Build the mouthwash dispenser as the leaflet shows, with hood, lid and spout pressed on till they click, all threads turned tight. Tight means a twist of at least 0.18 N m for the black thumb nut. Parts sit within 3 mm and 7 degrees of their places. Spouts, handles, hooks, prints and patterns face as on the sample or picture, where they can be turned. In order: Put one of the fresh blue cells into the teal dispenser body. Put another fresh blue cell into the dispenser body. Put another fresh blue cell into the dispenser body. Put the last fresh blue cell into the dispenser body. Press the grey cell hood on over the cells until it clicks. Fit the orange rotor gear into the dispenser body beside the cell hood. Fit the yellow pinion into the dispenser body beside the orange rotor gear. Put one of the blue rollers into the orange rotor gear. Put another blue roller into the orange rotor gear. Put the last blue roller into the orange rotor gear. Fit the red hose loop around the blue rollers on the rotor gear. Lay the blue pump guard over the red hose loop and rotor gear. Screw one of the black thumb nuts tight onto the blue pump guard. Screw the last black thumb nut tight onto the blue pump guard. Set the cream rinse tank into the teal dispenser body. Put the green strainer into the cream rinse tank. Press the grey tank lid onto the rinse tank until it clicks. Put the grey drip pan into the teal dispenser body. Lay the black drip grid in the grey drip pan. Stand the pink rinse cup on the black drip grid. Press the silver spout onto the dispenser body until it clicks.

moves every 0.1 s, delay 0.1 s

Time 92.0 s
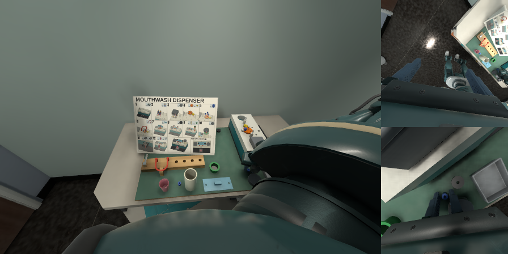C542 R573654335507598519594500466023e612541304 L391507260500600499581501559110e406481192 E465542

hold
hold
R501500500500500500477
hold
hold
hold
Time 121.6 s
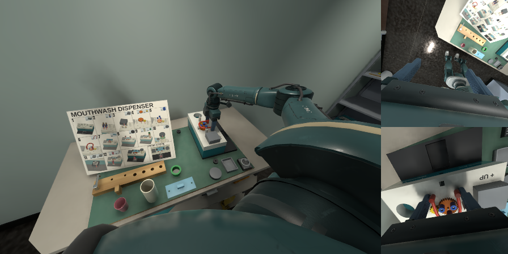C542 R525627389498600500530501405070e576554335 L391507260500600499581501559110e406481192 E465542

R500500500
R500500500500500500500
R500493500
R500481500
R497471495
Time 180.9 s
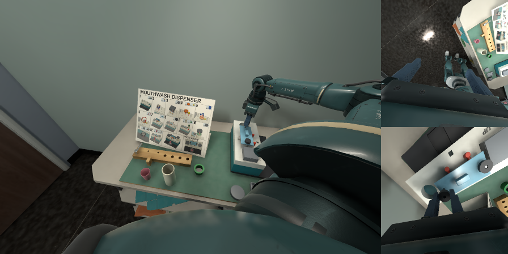C542 R572612378500600500454500411025e606543312 L391507260500600499581501559110e406480192 E465542

R500500500500450500500
R500500500500450500500
R500500500500450500500
R500500500500450500500
R500500500500450500500
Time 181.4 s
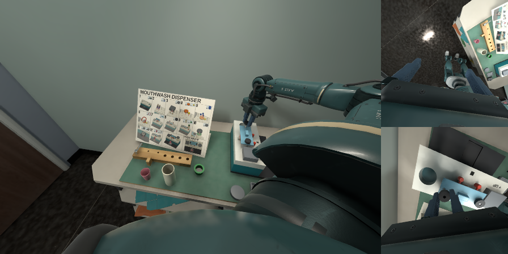C542 R572612378499600500546500411025e606543312 L391507260500600499581501559110e406480192 E465542

R500500500500449500500
R500500500500449500500
R500500500500453500500
R500500500500471500500
R500500500500490500500
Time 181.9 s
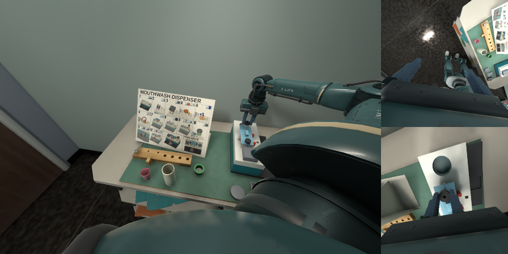C542 R572612378500600500599500484025e606543312 L391507260500600499581501559110e406480192 E465542

hold
hold
R500500500500488500500
R500499500500475500500
R500499500500470500500
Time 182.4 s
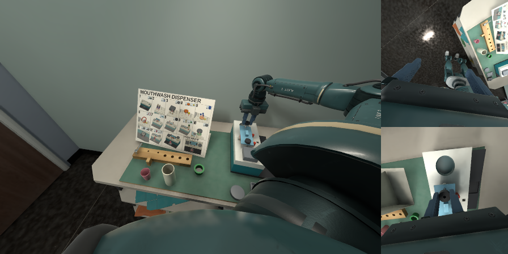C542 R572612378500600500600500498025e606543312 L391507260500600499581501559110e406480192 E465542

R500501500500473500500
R500503501500483500500
R500505501
R500506500
R500507500
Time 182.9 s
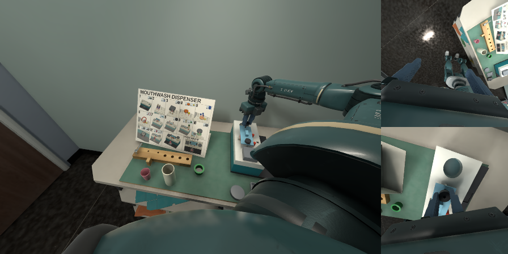C542 R572614378500600500595500530025e606543313 L391507260500600499581501559110e406480192 E465542

R500508500
R500508500
R500505500
R500502500
hold
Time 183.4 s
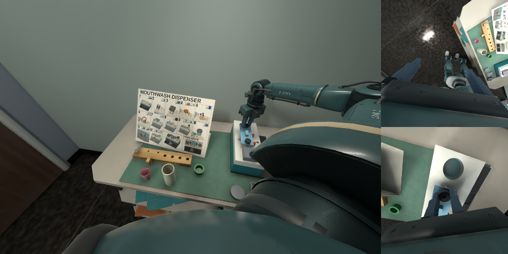C542 R572617378500600500595500530025e606543313 L391507260500600499581501559110e406480192 E465542

hold
R500500500500523500500
R500500500500546500500
R500500500500553500500
R500500500500554500500
R500500500500553500500
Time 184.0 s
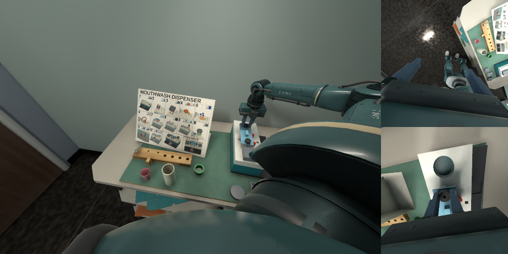C542 R572617378500600500594500466025e606543313 L391507260500600499581501559110e406480192 E465542

R500500500500554500500
R500500500500555500500
R500500500500555500500
R499500500500554500500
R499500500500554500500
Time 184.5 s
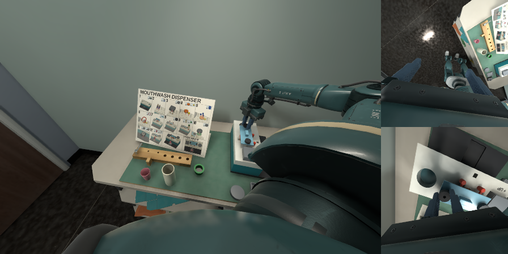C542 R572617378500600500519500402025e606543313 L391507260500600499581501559110e406480192 E465542

R499500500500554500500
R499500500500554500500
R499501500500555500500
R500501500500555500500
R500501500500554500500
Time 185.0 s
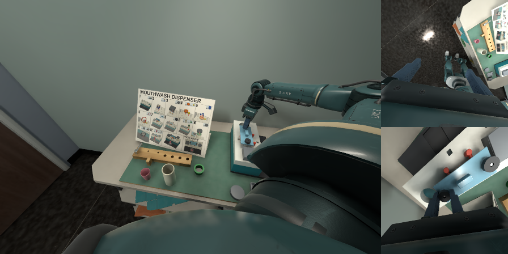C542 R572617378499600500425500434025e606543313 L391507260500600499581501559110e406481192 E465542

R500501500500554500500
R500501501500554500500
R500501501500554500500
R500501501500554500500
R500501501500555500500
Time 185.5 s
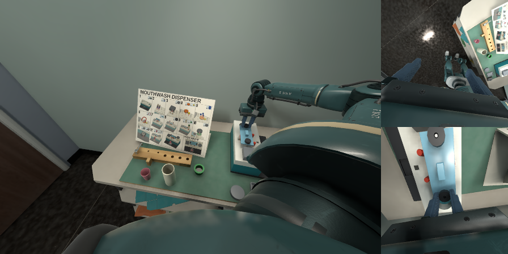C542 R572617378499600500405499530025e606543313 L391507260500600499581501559110e406480192 E465542

R500501501500555500500
R500501500500554500500
R500501500500555500500
R500501500500554500500
R500501500500554500500
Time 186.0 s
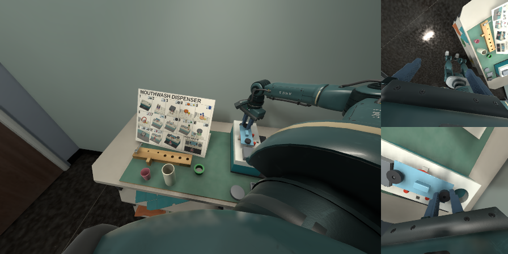C542 R572617378499600500479500598025e606543313 L391507260500600499581501559110e406480192 E465542

R500501500500554500500
R500501500500554500500
R500501500500550500500
R500501500500532500500
hold
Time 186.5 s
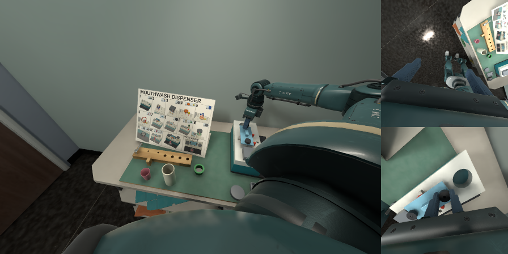C542 R572618378500600500568500573025e606543313 L391507260500600499581501559110e406480192 E465542

hold
R500501500500500500500
hold
R500501500500496500510
R500501500500477500508
R500501500500457500500
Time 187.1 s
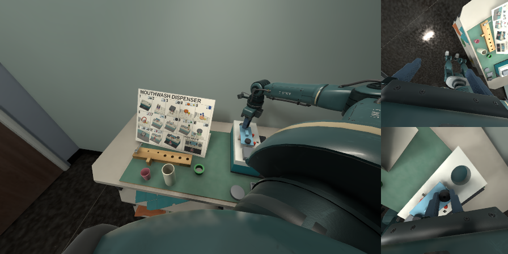C542 R572618378500600500566500575029e605543313 L391507260500600499581501559110e406481192 E465542

R500499500500447500500
R500499500500446500500
R500500500500446500500
R500500500500446500500
R500500500500446500500
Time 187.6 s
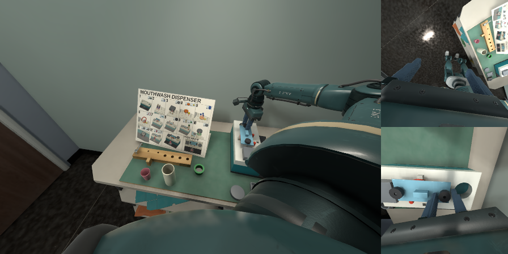C542 R572618378499600500472500596033e605543313 L391507260500600499581501559110e406480192 E465542

R500500500500446500500
R500500500500445500500
R500500500500446500500
R500500500500446500500
R500500500500446500500
